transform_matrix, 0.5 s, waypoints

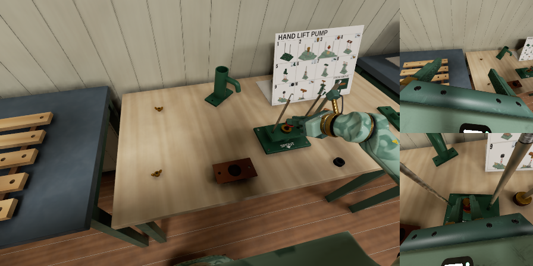R 495 -431 112, 75 20 -63, 26 -97 1, 17. L 347 381 510, 86 -23 -45, -30 -95 -9, 110. Base. Head -12 52. Camera 148 -16 583, 60 -13 -79, -21 -98 0
right matrix: 0.607 0.258 0.751 0.495 0.168 -0.966 0.197 -0.431 0.777 0.007 -0.630 0.112; gripper: 0.017
left matrix: 0.408 -0.302 0.862 0.347 -0.217 -0.949 -0.230 0.381 0.887 -0.093 -0.452 0.510; gripper: 0.110
base: 0.000 0.000 0.000
head: -0.211 0.908

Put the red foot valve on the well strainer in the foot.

right matrix: 0.607 0.258 0.752 0.497 0.161 -0.966 0.202 -0.430 0.778 -0.001 -0.628 0.099; gripper: 0.000
left matrix: 0.408 -0.302 0.862 0.348 -0.216 -0.949 -0.230 0.381 0.887 -0.093 -0.452 0.509
